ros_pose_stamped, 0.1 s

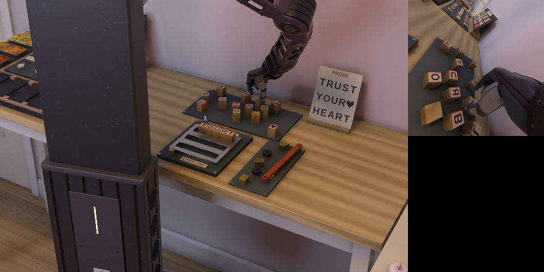R 395 -287 879, 11 1 -99, 64 76 8, 20, tips 13 16 104, 13 62 105, 6 36 62, -8 33 55, -18 33 50. Base. Camera -1359 -616 1858, 81 23 -53, 27 -96 -1
pose: {position: {x: 0.3954, y: -0.2874, z: 0.8790}, orientation: {x: 0.343, y: 0.938, z: 0.024, w: 0.050}}
gripper: {position: 0.0204}
thumb: {thumb_x: 0.0129, thumb_y: 0.0162, thumb_z: 0.1044}
index: {index_x: 0.0126, index_y: 0.0623, index_z: 0.1052}
middle: {middle_x: 0.0055, middle_y: 0.0361, middle_z: 0.0617}
ring: {ring_x: -0.0084, ring_y: 0.0335, ring_z: 0.0551}
little: {little_x: -0.0180, little_y: 0.0328, little_z: 0.0499}
base: {forward: 0.0000, left: 0.0000, turn_left: 0.000}

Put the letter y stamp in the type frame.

pose: {position: {x: 0.4071, y: -0.2966, z: 0.8752}, orientation: {x: 0.294, y: 0.956, z: 0.001, w: 0.003}}
gripper: {position: 0.0203}
thumb: {thumb_x: 0.0130, thumb_y: 0.0160, thumb_z: 0.1044}
index: {index_x: 0.0126, index_y: 0.0619, index_z: 0.1052}
middle: {middle_x: 0.0055, middle_y: 0.0362, middle_z: 0.0619}
ring: {ring_x: -0.0084, ring_y: 0.0335, ring_z: 0.0552}
little: {little_x: -0.0174, little_y: 0.0330, little_z: 0.0500}
